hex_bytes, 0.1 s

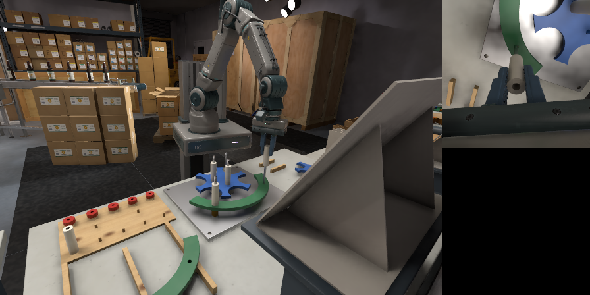R 170 293 734, 0 100 0, -88 0 47, 20. Base. Camera 470, 1 36 93, 100 -2 0

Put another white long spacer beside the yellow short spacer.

7FF800823800800800FFF800800800
